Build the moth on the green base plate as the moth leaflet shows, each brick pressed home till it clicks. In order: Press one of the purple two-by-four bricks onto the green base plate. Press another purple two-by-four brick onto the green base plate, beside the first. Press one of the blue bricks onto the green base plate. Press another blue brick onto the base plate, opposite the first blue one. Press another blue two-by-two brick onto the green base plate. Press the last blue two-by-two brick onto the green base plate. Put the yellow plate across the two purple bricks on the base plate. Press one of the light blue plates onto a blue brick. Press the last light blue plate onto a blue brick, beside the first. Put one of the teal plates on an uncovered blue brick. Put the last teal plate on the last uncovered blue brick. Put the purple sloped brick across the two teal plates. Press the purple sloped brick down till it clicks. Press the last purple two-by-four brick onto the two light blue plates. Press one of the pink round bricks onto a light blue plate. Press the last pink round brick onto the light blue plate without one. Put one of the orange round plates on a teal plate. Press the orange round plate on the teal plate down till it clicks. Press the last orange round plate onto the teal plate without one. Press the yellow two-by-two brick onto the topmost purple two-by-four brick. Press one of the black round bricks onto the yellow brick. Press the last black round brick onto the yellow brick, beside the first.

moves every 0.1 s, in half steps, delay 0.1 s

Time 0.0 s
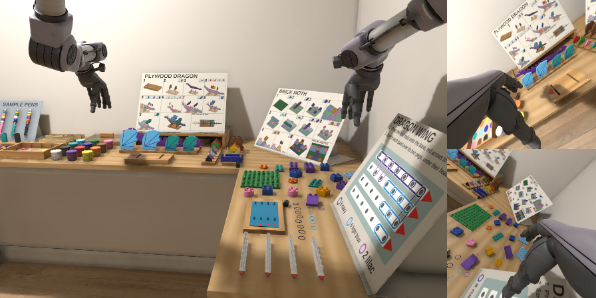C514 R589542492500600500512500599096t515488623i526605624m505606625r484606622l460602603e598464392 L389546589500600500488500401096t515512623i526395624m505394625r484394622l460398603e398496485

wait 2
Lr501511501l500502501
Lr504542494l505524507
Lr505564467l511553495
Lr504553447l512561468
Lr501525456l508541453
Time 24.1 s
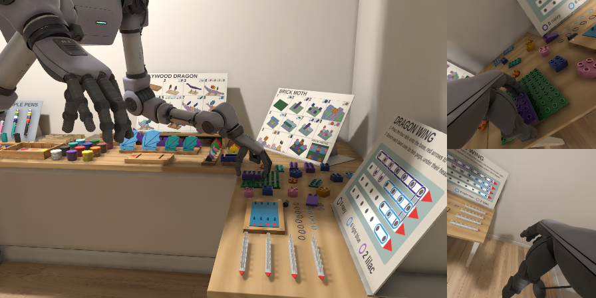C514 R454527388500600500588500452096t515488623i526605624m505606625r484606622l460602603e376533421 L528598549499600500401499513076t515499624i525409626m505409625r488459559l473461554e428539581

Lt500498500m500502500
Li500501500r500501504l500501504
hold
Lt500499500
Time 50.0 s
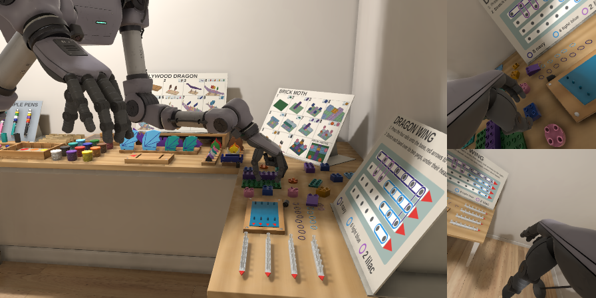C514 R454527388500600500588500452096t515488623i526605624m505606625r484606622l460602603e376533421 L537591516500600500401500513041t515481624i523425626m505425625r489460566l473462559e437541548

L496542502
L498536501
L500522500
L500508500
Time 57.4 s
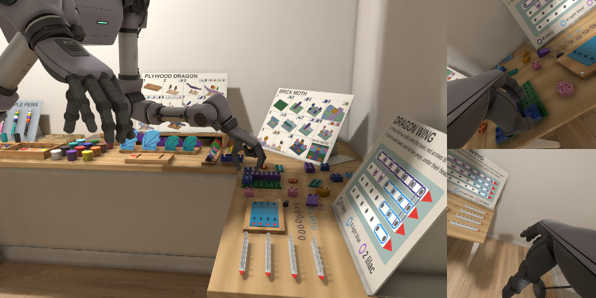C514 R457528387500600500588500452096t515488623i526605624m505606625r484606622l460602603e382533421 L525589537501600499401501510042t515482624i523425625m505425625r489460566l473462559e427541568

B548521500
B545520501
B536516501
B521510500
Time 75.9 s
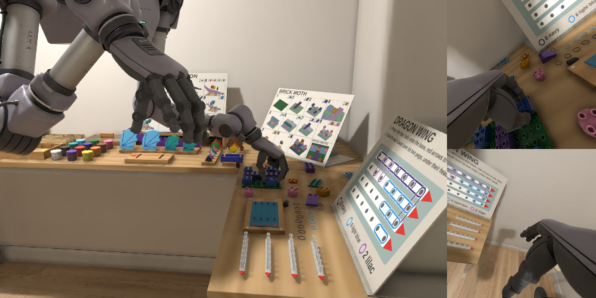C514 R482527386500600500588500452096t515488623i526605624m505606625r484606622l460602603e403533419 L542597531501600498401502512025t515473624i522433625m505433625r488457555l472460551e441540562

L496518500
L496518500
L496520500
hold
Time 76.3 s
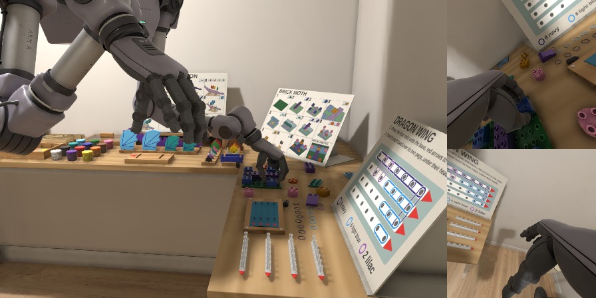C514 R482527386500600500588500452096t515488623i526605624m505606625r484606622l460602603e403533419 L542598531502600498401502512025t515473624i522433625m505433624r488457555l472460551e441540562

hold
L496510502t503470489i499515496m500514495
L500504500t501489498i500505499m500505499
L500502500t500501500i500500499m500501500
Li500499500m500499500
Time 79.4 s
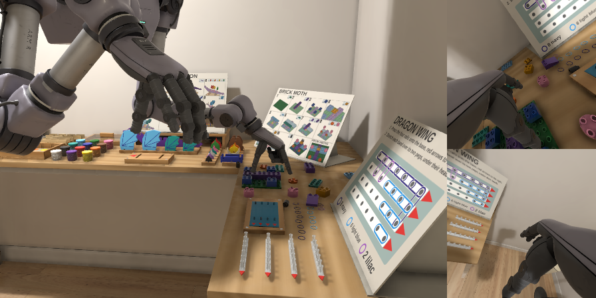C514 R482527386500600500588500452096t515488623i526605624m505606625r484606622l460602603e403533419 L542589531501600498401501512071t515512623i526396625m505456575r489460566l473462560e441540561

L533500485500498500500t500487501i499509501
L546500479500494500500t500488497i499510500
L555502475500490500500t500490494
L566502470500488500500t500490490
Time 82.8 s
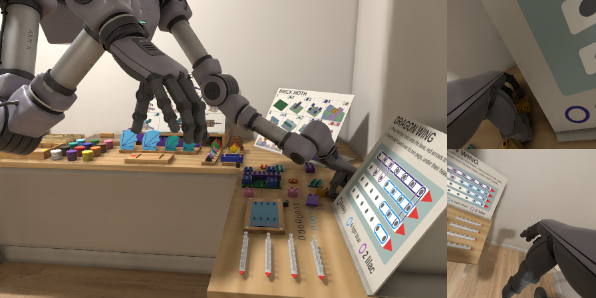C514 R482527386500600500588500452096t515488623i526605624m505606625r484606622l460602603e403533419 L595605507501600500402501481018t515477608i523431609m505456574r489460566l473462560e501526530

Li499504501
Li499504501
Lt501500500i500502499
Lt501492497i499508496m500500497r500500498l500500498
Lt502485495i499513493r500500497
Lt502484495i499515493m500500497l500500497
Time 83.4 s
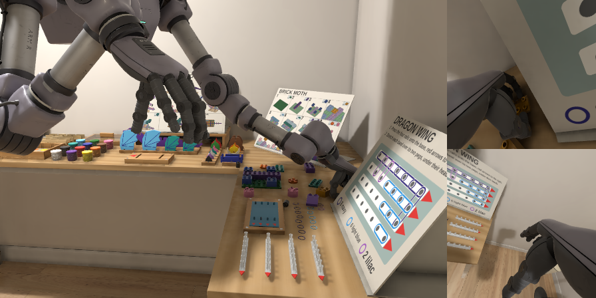C514 R482527386500600500588500452096t515488623i526605624m505606625r484606622l460602603e403533419 L595605507501600500402501481015t516475607i523434608m505456573r489460565l473462559e501526530

Lt502483495i499517493m500500497r500500497
Lm500500497r500500497l500500498
Lm500500497l500500498
Lt502482494m500500497r500500497l500500498
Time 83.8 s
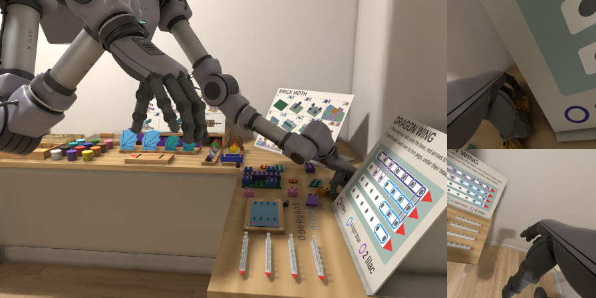C514 R482527386500600500588500452096t515488623i526605624m505606625r484606622l460602603e403533419 L595605507501600500402501481015t515475608i523434609m505456570r489460562l473462556e501526530

hold
L495500502m500500497r500499497l500499498
L495482502501502502500
L493464503501510502500i499517491m500500497r500499498l500499498
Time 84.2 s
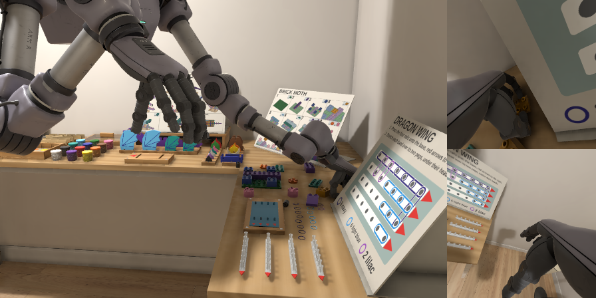C514 R482527386500600500588500452096t515488623i526605624m505606625r484606622l460602603e403533419 L595605507500600500402500481015t515475608i523434610m505456566r488459558l473462554e500527531

L490450507500522500500
L478454514500532500500
L464464523500538500500t503482492m500499499r500499499l500499499
L454472530500540500500
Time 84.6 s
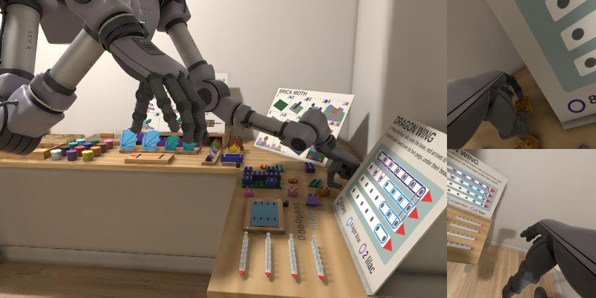C514 R482527386500600500588500452096t515488623i526605624m505606625r484606622l460602603e403533419 L591595509500600500400500498014t514475609i523435610m505456564r488459557l473461552e490533537

L449482534501540502500
L448490535501540502500
L448496535501540502500
L448498535501538502500
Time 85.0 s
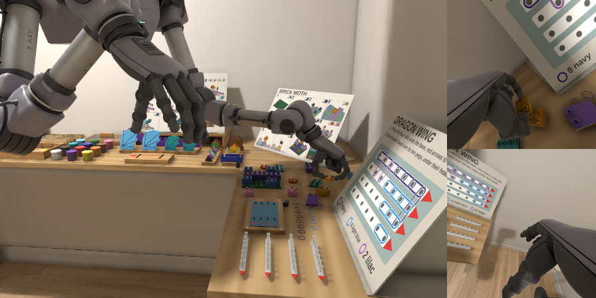C514 R482527386500600500588500452096t515488623i526605624m505606625r484606622l460602603e403533419 L581592516500600501404500526015t514475609i523435610m505455563r488458556l472460551e480539549

L448498535500538500500
L446500535500540500500
L446500535501538502500
L448500535501538502500
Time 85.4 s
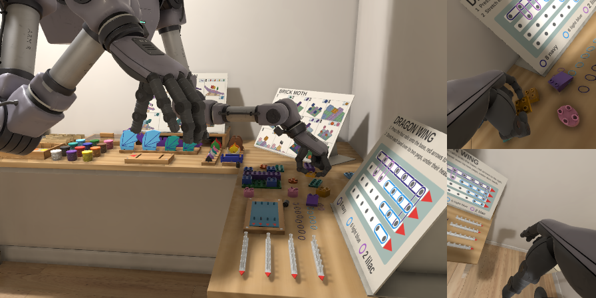C514 R482527386500600500588500452096t515488623i526605624m505606625r484606622l460602603e403533419 L570592523501600502415500552015t514475609i523435610m505455563r488458556l472460551e472540563

L448500535499540503500
L448500536499540503500
L448500536502538504500
L447500537502538504500
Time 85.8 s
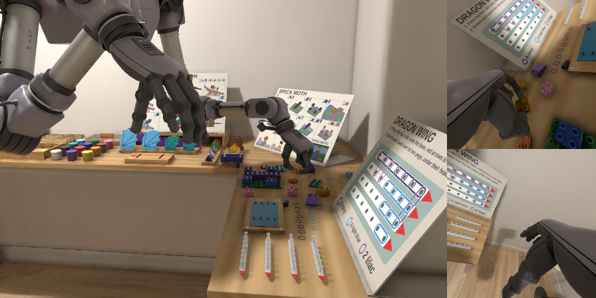C514 R482527386500600500588500452096t515488623i526605624m505606625r484606622l460602603e403533419 L559591530501600502433499574015t514475609i523435610m505455563r488458556l472460551e467539578

L448500535499538503500
L448500536499538503500
L448500536501538502500
L447500537501540502500
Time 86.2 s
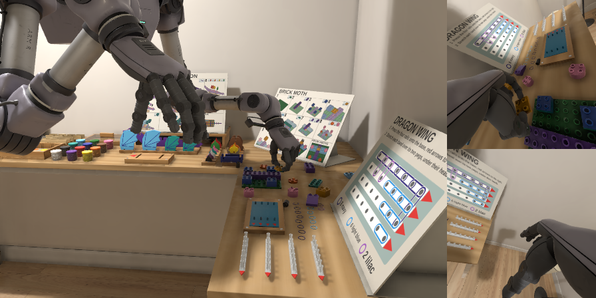C514 R482527386500600500588500452096t515488623i526605624m505606625r484606622l460602603e403533419 L548591537501600503455498589015t514475609i523435610m505455563r488458556l472460551e465533593

L448502536500538504500
L448504536500538504500
L451508533501536502500
L460514527501530502500
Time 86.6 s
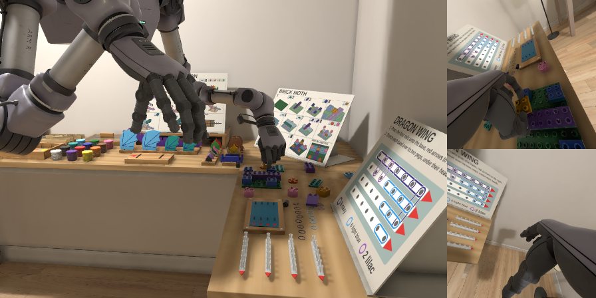C514 R482527386500600500588500452096t515488623i526605624m505606625r484606622l460602603e403533419 L537591544501600503481497598015t514475609i523435610m505455563r488458556l472460551e464527605

L475524518501520502500
L491526509501510502500
L496516502
hold
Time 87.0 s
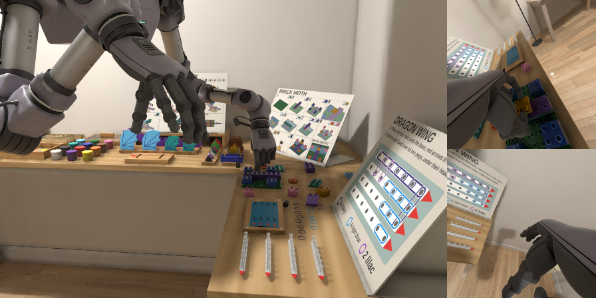C514 R482527386500600500588500452096t515488623i526605624m505606625r484606622l460602603e403533419 L532595547500600503494497600015t514475609i523435610m505455563r488458556l472460551e464526605

hold
hold
L502502504504498498500
L502502505507498497500
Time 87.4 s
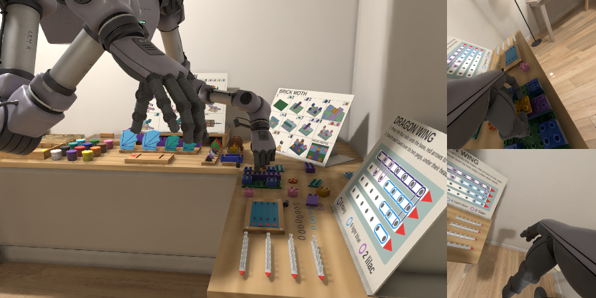C514 R482527386500600500588500452096t515488623i526605624m505606625r484606622l460602603e403533419 L532596547500600504494496600015t514475609i523435610m505455563r488458556l472460551e464527605

L502504504505498498500
L501506502
L500508500
L500506500t505482492r500499500l500499499
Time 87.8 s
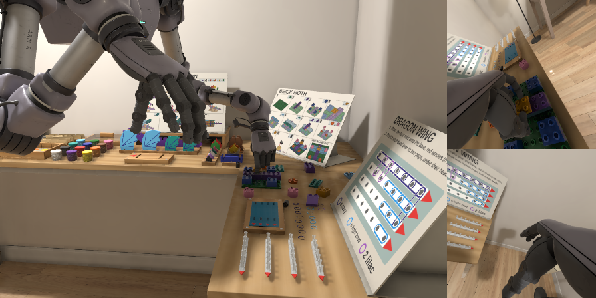C514 R482527386500600500588500452096t515488623i526605624m505606625r484606622l460602603e403533419 L533596548502600507493493600015t514475609i523435610m505455563r488458556l472460551e463527604

L500504500
L500504500
hold
hold
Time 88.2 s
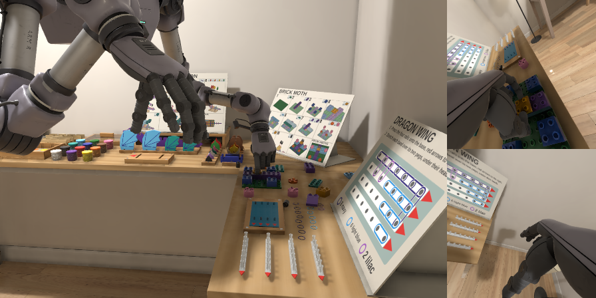C514 R482527386500600500588500452096t515488623i526605624m505606625r484606622l460602603e403533419 L533597548502600507493493600015t515475609i523435610m505455563r488457556l472459551e463528603

L498508501502500499500t504479490i498519489
L498512501504500500500t505477489i499520488
L500516500
L500516500504498500500i498521488
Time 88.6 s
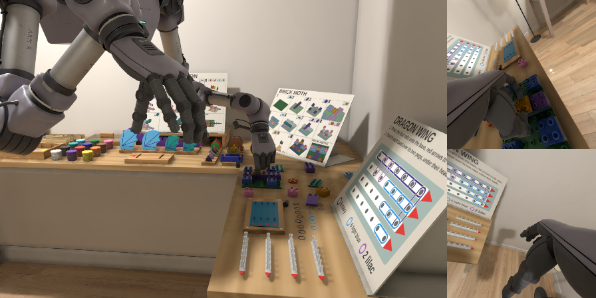C514 R482527386500600500588500452096t515488623i526605624m505606625r484606622l460602603e403533419 L533598548502600508493492599015t515475609i523435609m505455563r488457556l472459551e462529602

L498518501504498500500
L498522501504500500500
Lt503477489
hold
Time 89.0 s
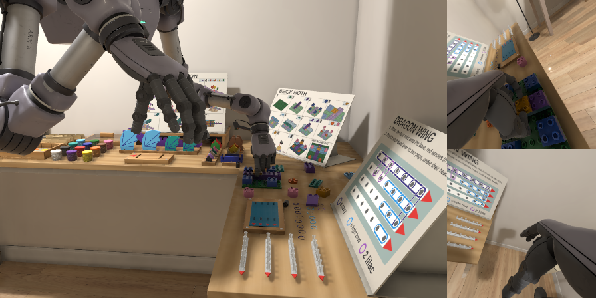C514 R482528386500600500588500452096t515488623i526605624m505606625r484606622l460602603e403533419 L533599548503599511493489599014t515475607i523436607m505455563r488457556l472459551e462530600

hold
L496522502
L498524501
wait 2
L498512501t503483494i499515494
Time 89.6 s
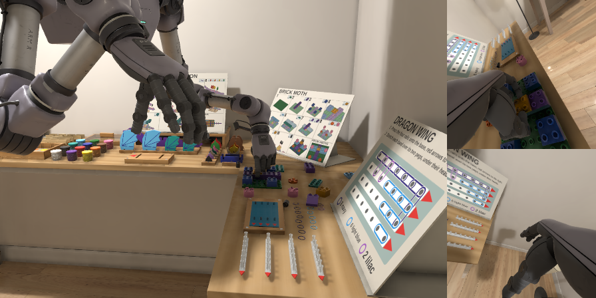C514 R482528386500600500588500452096t515488623i526605624m505606625r484606622l460602603e403533419 L533599548502599511493489599014t515475607i523436607m505455563r488457556l472459551e462530599

L498502501t501494499i500506499
L498500501496500500500t500501500i500501500
L501500502491500500500i500500499
L501500502489500500500t500502499i500500499
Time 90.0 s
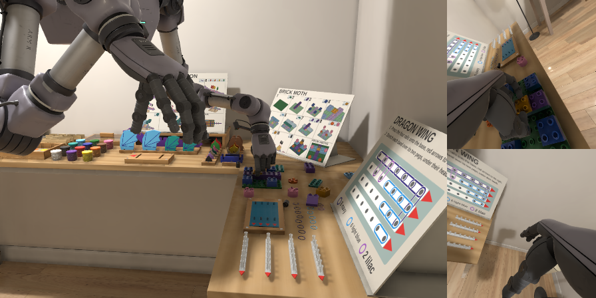C514 R482527386500600500588500452096t515488623i526605624m505606625r484606622l460602603e404533419 L533599548502600509493491599016t515475607i523434608m505455563r488457556l472459551e462529601

L499498503491500500500i500500499
L499498503t500504501i500498499
L500500500497500499500t501507500i501492500m500501503r500501503l500501502
Lt501506501i501491502m500501507r500501505l501502505
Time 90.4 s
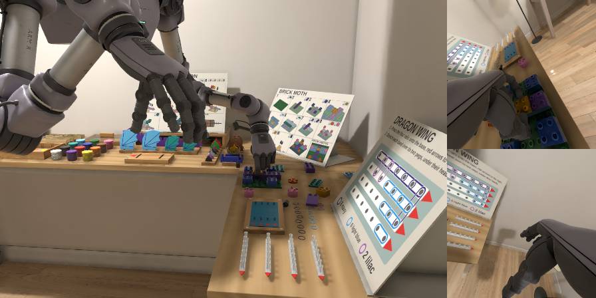C514 R482527386500600500588500452096t515488623i526605624m505606625r484606622l460602603e403533419 L533598548502600505493495600021t515479608i523432607m505455563r488457557l472460551e463527604

L500500500m500502507r500501505l501502506
Lt500501501m500500506r500501505l501502506
Lm500500505r500501504l500501504
L501500502r500502504
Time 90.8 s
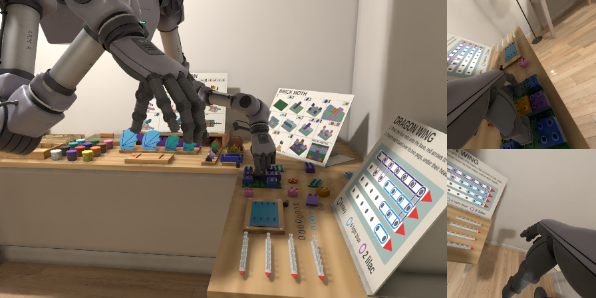C514 R482527386500600500588500452096t515488623i526605624m505606625r484606622l460602603e403533419 L533598548503600505493495600027t515483608i523425609m505457571r488458562l473462557e463527604

L501492502
L499482503r500501502l500500501
L500472500
L499470498
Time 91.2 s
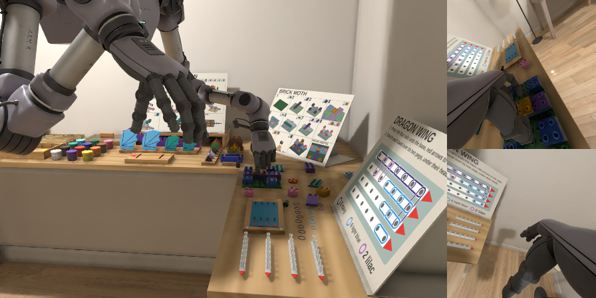C514 R482527386500600500588500452096t515488623i526605624m505606625r484606622l460602603e403533419 L533595549503600505493495600027t515483608i523425609m505457574r489460566l473462559e463525607

L501480497
hold
hold
hold
hold
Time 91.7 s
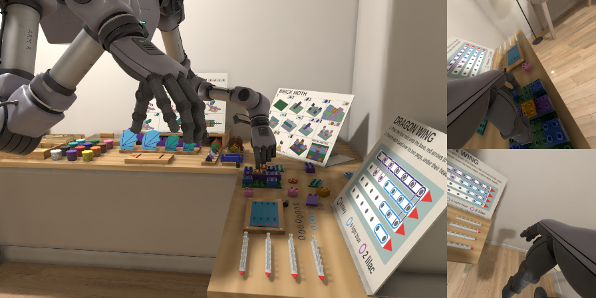C514 R482527386500600500588500452096t515488623i526605624m505606625r484606622l460602603e403533419 L533592548503600505493495600027t515483608i523425609m505457574r489460566l473462559e464524608

B504505500
B511514500
B520525500
B528535500
L503500501 B535543499
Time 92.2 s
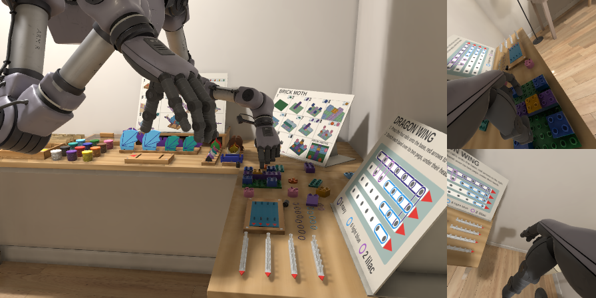C514 R489527389500600500588500452096t515488623i526605624m505606625r484606622l460602603e414533424 L541592552503600505493495600027t515483608i523425609m505457574r489460566l473462559e474524612

B539548499
B542552499
B541551500
B540549500
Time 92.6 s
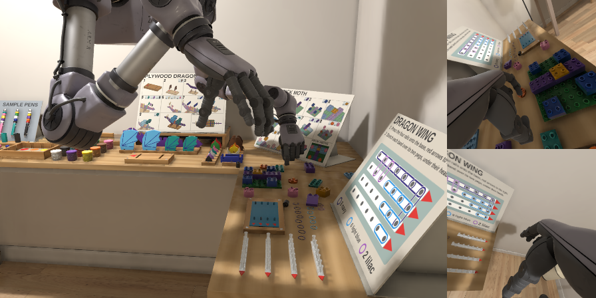C514 R510527397500600500588500452096t515488623i526605624m505606625r484606622l460602603e432533431 L562592560503600505493495600027t515483608i523425609m505457574r489460566l473462559e493524620

B536544499
B531538499
B524530500
B515520500
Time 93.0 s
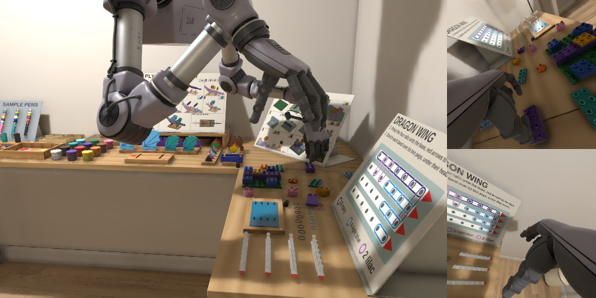C514 R535527407500600500588500452096t515488623i526605624m505606625r484606622l460602603e458533442 L587592570503600505493495600027t515483608i523425609m505457574r489460566l473462559e518524630

B507509500
hold
hold
hold
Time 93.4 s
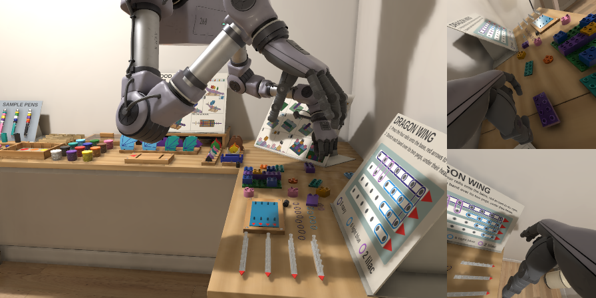C514 R538527409500600500588500452096t515488623i526605624m505606625r484606622l460602603e460533443 L590593571502600505493495600027t515483608i523425609m505457574r489460566l473462559e521524631

hold
hold
hold
L516498493t500502500i500497501
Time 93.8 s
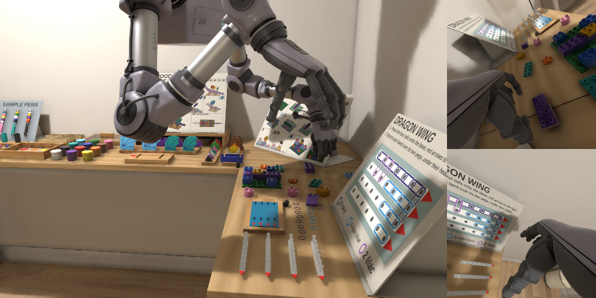C514 R538527409500600500588500452096t515488623i526605624m505606625r484606622l460602603e460533443 L590592571503600505493495600027t515483608i523425609m505457574r489460566l473462559e521524631

L536498484500498500500t500505504i500494505
L559496471498496501500
L571494463498492501500
L584492458496490502500
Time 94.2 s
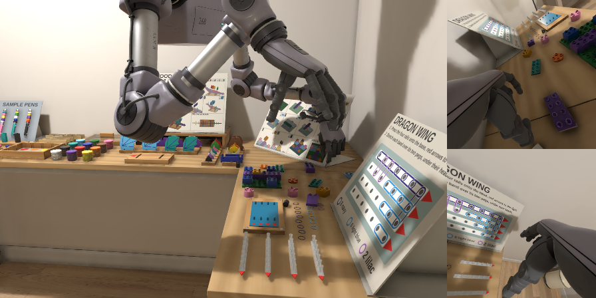C514 R538527409500600500588500452096t515488623i526605624m505606625r484606622l460602603e460533443 L598592567502600504491496600034t515487612i524419614m505457574r489460566l473462559e525528626

L589494455496488502500t500501501
L587498459496488502500
L572506465498490501500
L548518476
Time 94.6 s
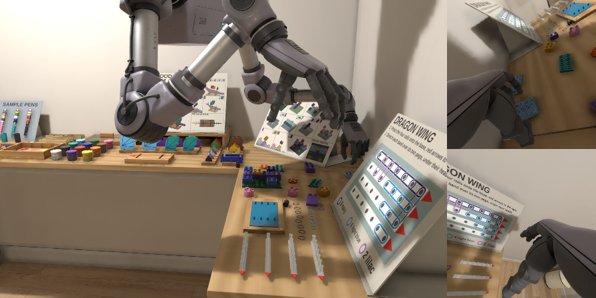C514 R538527409500600499588500452096t515488623i526605624m505606625r484606622l460602603e460533443 L616591559500600501483499599036t515488613i524419614m505457574r489460566l473462559e538533611

L525524487499496498500
L509520496
hold
hold
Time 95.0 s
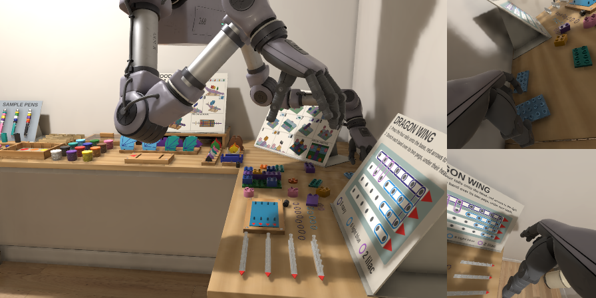C514 R538527409500600500588500452096t515488623i526605624m505606625r484606622l460602603e460533443 L621595556500600501481499598036t515488613i524419614m505457574r489460566l473462559e543534603

hold
L500518500
L500534500498502501500
L500542500
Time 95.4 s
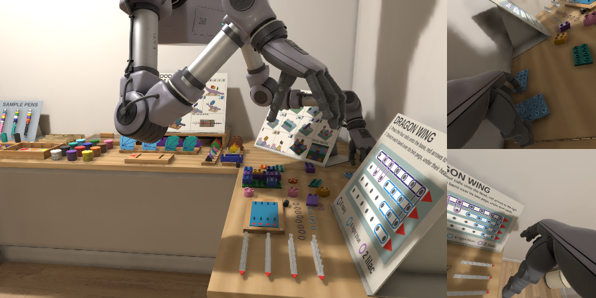C514 R538527409500600500588500452096t515488623i526605624m505606625r484606622l460602603e460533443 L621598556500600501481499598036t515488613i524419614m505457574r489460566l473462559e543534602

L503536501
L500524500
hold
hold
